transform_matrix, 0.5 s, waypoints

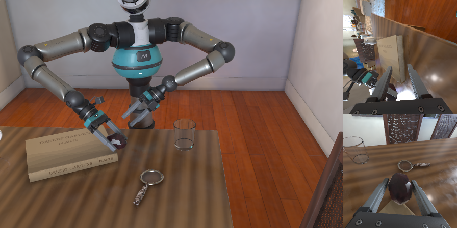R 416 -233 947, 63 50 -60, 63 -78 1, 64. L 262 -144 947, -2 -82 -58, 1 58 -82, 43. Camera 1432 -488 1611, -80 37 -47, 42 91 0
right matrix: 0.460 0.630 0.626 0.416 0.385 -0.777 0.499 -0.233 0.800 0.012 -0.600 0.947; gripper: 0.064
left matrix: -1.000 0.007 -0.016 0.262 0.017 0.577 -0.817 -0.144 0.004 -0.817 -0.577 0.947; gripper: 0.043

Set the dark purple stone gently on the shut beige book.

right matrix: 0.519 0.443 0.731 0.325 0.261 -0.896 0.359 -0.403 0.814 0.005 -0.581 0.935; gripper: 0.054
left matrix: -1.000 0.006 -0.015 0.262 0.016 0.577 -0.816 -0.144 0.003 -0.816 -0.577 0.947
